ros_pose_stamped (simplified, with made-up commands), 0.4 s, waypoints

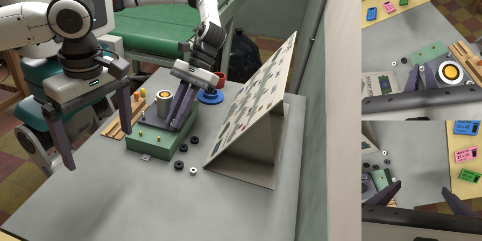R 473 -276 185, 0 0 -100, -15 -99 0, 128. L 482 -21 81, -9 -60 -80, -99 15 0, 16. Base. Camera 836 -555 577, -42 68 -61, 84 54 2
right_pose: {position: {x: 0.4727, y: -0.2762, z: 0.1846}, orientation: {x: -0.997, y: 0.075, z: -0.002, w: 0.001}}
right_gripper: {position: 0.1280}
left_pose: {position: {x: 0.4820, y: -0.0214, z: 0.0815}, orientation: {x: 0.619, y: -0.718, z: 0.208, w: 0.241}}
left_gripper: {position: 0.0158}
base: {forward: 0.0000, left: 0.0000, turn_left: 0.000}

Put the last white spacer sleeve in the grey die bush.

right_pose: {position: {x: 0.5163, y: -0.2095, z: 0.1494}, orientation: {x: -0.999, y: 0.037, z: 0.002, w: -0.002}}
right_gripper: {position: 0.0869}
left_pose: {position: {x: 0.4827, y: -0.0173, z: 0.1276}, orientation: {x: 0.620, y: -0.719, z: 0.205, w: 0.239}}
left_gripper: {position: 0.0278}
base: {forward: -0.0001, left: 0.0000, turn_left: 0.000}
